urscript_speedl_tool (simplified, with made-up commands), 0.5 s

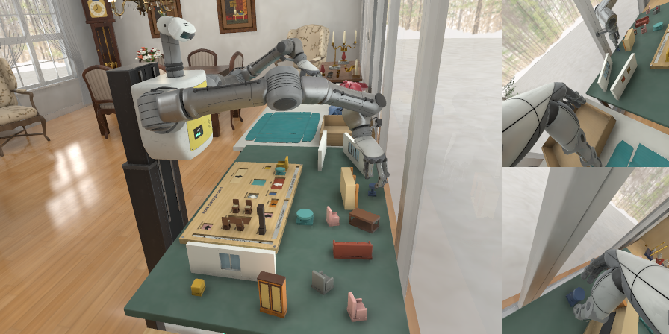R 375 538 1026, 0 100 0, 23 0 -97, 50, tips 13 18 134, 25 84 135, 7 84 135, -11 43 71. L 258 360 1655, 0 100 0, -71 0 70, 104, tips 9 10 133, 25 -112 135, 7 -113 135, -11 -113 131. Base. Camera 596, -3 41 91, 100 8 0

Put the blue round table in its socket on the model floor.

right: speedl(in_tool([-0.002, 0.000, 0.033, 0.00, 0.00, 0.00]), a=5)
right: rq_move(147)
right: set_thumb([0.000, 0.002, 0.000])
right: set_index([0.000, -0.003, 0.000])
right: set_middle([0.000, -0.004, 0.000])
right: set_ring([0.000, 0.000, 0.000])
left: speedl(in_tool([0.000, 0.000, 0.000, 0.00, 0.00, 0.00]), a=5)
left: rq_move(0)
left: set_thumb([0.000, 0.000, 0.000])
left: set_index([0.000, 0.000, 0.000])
left: set_middle([0.000, 0.000, 0.000])
left: set_ring([0.000, 0.000, 0.000])
set_base([0.000, 0.000, 0.000])
